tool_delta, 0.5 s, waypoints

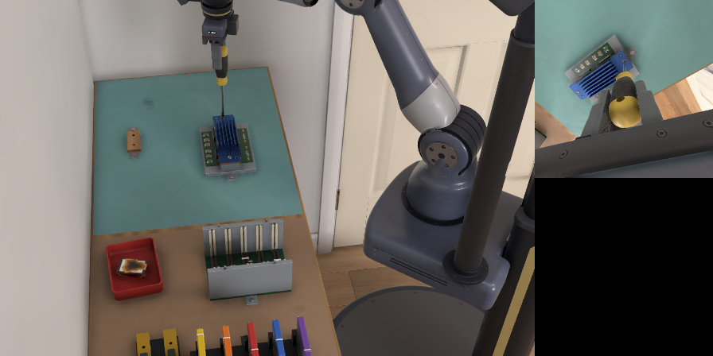R -109 1031 1479, -1 100 0, 16 0 99, 31. Base. Camera 1245, 0 69 72, 100 0 0

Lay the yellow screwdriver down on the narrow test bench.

R500499495500500492469 B501500500
